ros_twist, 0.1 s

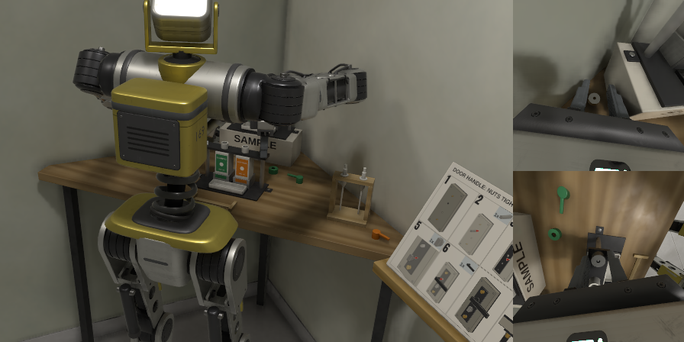R 452 -75 132, 0 0 -100, -95 -32 0, 32. L 697 175 52, 82 -24 -51, -28 -96 0, 32. Base. Camera -1036 -500 848, 85 26 -45, 31 -95 5

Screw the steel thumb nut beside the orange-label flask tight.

right_twist: {linear: {x: 0.000, y: 0.000, z: 0.000}, angular: {x: 0.00, y: 0.01, z: 2.02}}
right_gripper: {position: 0.032}
left_twist: {linear: {x: 0.000, y: 0.000, z: 0.000}, angular: {x: 0.00, y: 0.00, z: 0.00}}
left_gripper: {position: 0.032}
cmd_vel: {linear: {x: 0.000, y: 0.000}, angular: {z: 0.00}}
